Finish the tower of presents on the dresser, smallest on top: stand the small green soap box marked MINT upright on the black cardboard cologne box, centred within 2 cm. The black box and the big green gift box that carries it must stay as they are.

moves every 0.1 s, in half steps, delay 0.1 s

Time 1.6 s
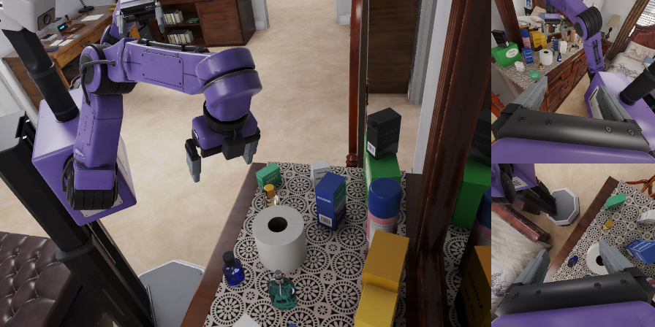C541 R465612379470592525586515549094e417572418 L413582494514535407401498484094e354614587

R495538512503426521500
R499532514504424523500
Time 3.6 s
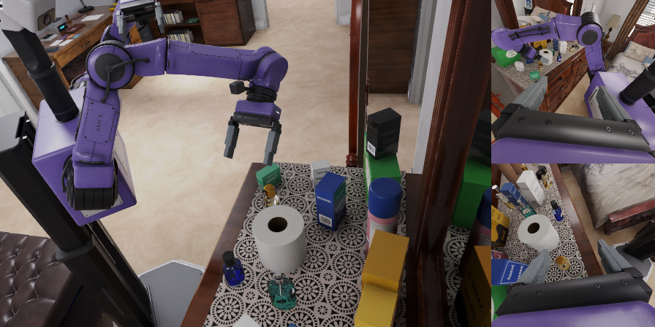C541 R474635410469566432409500542090e413574429 L413582494514535407401498484094e354615587

R514534562508432501500
R511534559511432501500
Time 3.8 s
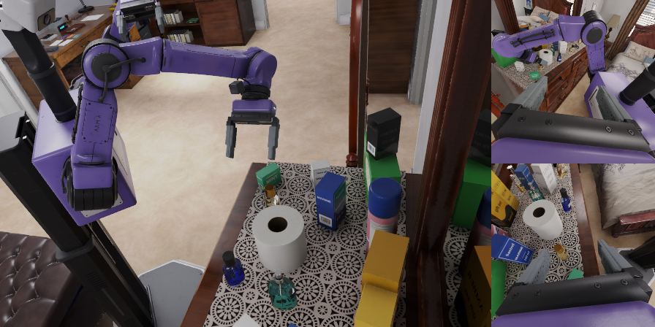C541 R476638415482567428403499523090e411572428 L413582494514535407401498485094e354615587

R511536556513432500500
R512536551514432501500
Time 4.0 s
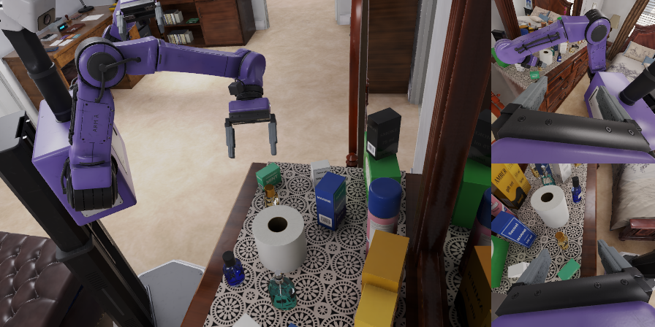C541 R477641420496569428400498504090e409571426 L413582494514535407401498485094e354615587

R512538548514432501500
R510536539514436501500e495484439
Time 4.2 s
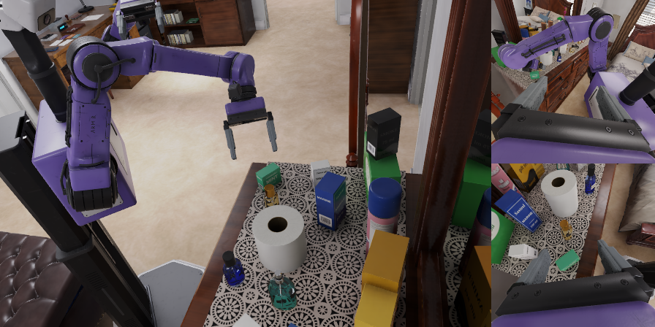C541 R477644424509572431401498485090e407569423 L413582494514535407401498485094e354615587

R509536532514442504500
R507532520513452502500
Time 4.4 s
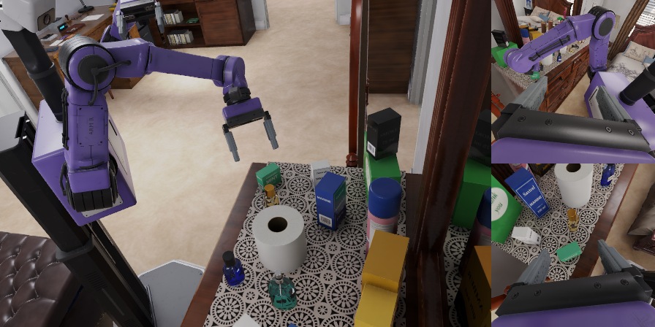C541 R478647428521574437406499467090e406567419 L413582494514535407401498485094e354615587

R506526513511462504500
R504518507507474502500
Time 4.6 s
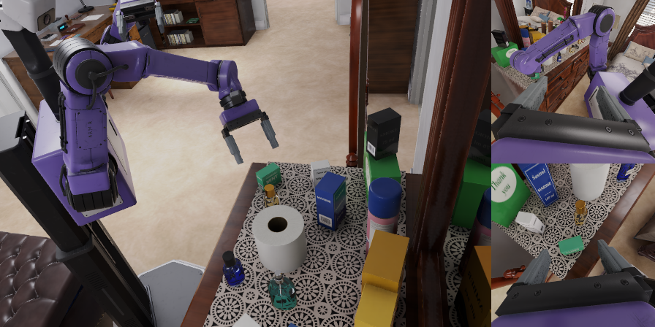C541 R479650430531577444413499451090e406566412 L413582494514535407401498484094e354615587

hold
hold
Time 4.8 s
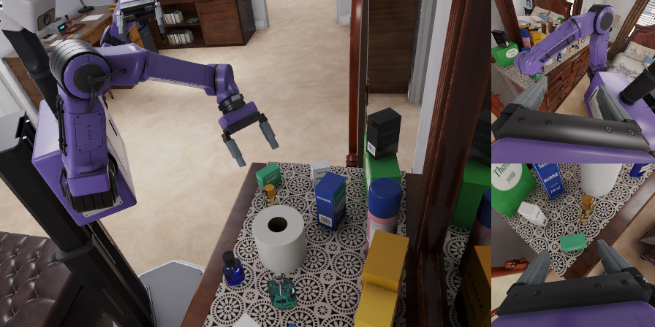C541 R480651430534578448416500445090e407566410 L413582494514535407401498484094e354615587

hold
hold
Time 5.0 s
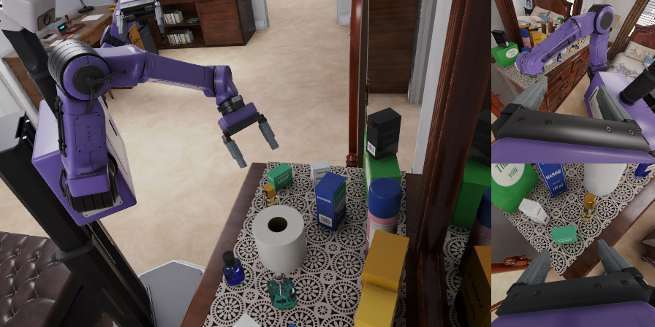C541 R480652431535579449418500443090e407566410 L413582494514535407401498484094e354615587

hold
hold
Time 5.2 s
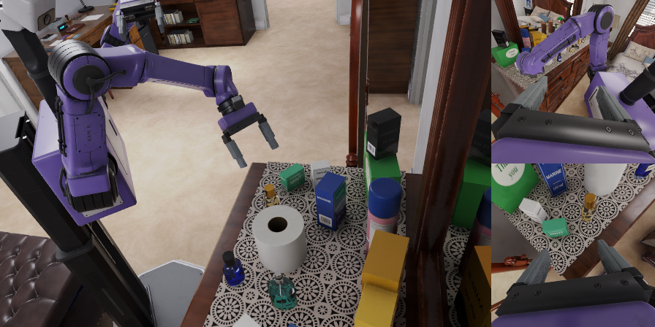C541 R480652431535579449418500443090e407566410 L413582494514535407401498484094e354615587

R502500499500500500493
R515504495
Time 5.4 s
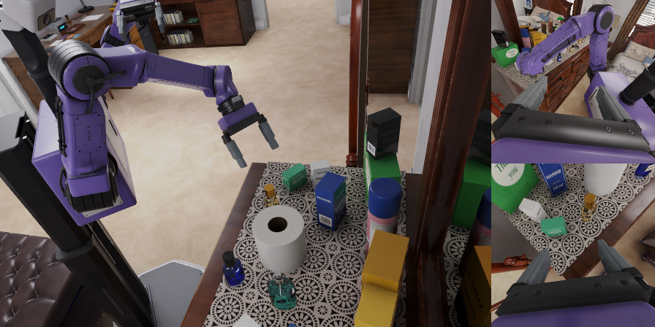C541 R480652431535579449418500443090e407566410 L413582494514535407401498484094e354615587

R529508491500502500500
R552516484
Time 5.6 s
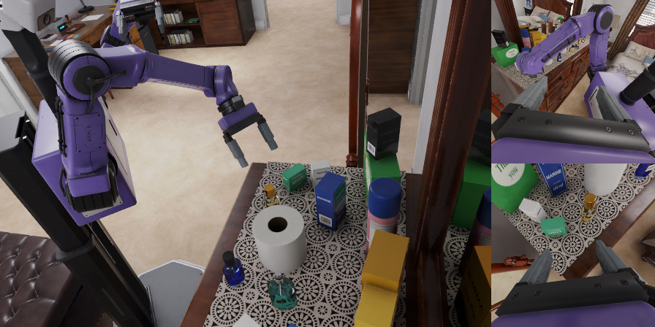C541 R480652431535579449418500443083e407566410 L413582494514535407401498484094e354615587

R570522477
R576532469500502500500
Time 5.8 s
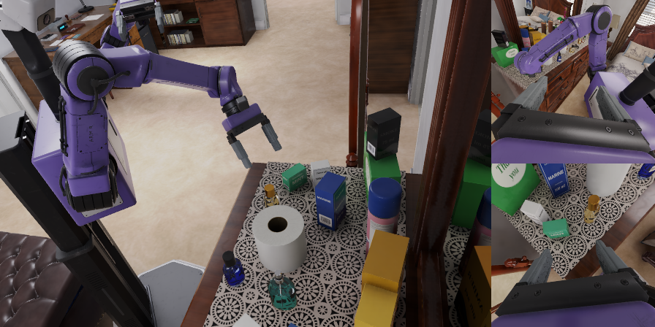C541 R485653429534579449417500444083e412568410 L412582494514535407401498484094e354615587

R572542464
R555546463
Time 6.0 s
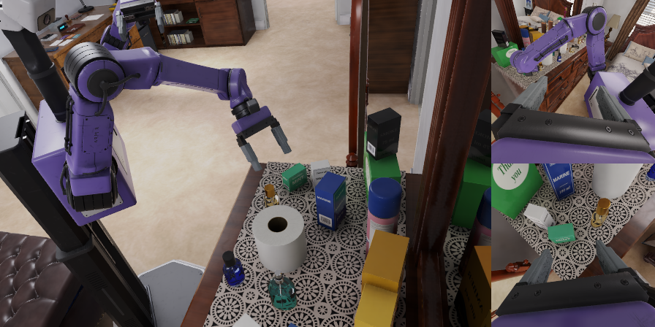C541 R489655427534579449417500444083e414569410 L413582494514535407401498484094e354615587

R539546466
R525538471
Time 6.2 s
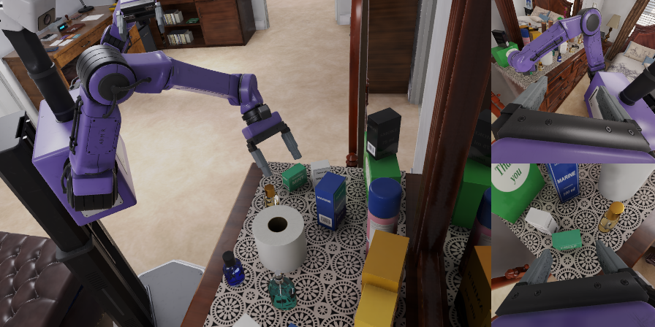C541 R495659424534579448416500445083e418572410 L413582494514535408401498484094e354615587

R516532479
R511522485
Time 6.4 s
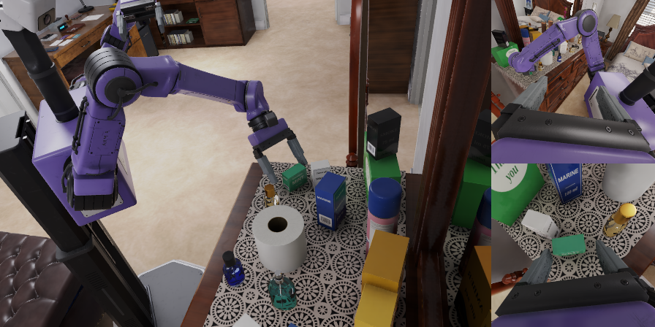C541 R497662422534579448417500445083e421573410 L413582494514535408401498484094e354615587

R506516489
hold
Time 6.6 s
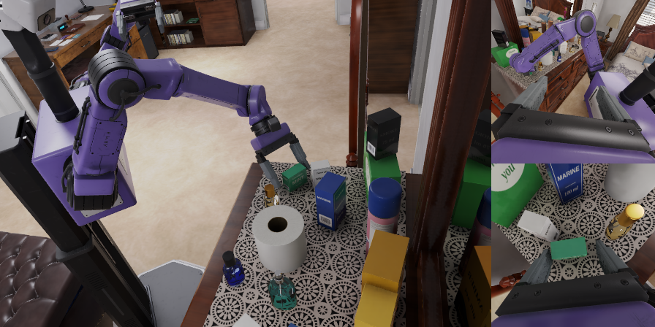C541 R498664420534579448417500445083e422574410 L413582494514535407401498484094e354615587

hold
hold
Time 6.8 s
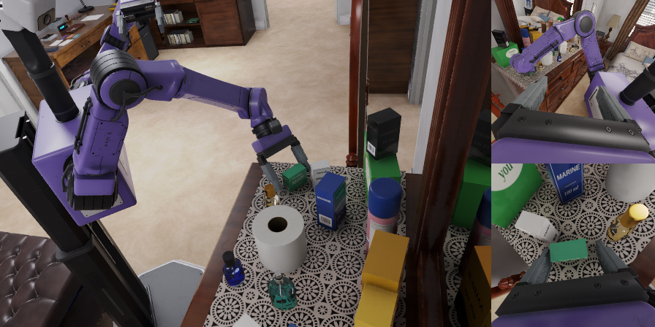C541 R499665420534579449417500445083e423574410 L413582494514535407401498484094e354615587

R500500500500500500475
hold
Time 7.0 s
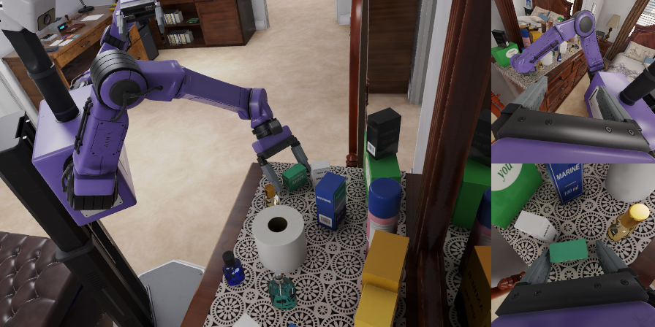C541 R499665420534579449417500445083e423574410 L413582494514535407401498484094e354615587

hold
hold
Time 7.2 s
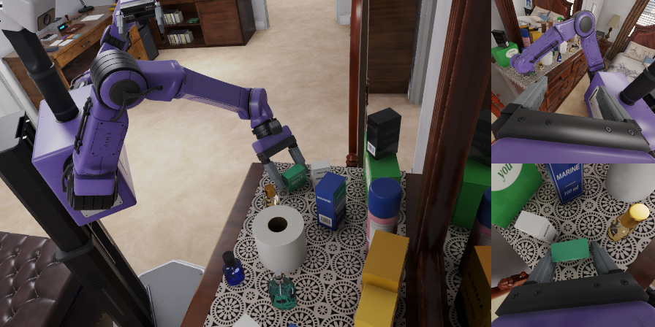C541 R499665420534579449417500445061e423574410 L413582494514535407401498484094e354615587

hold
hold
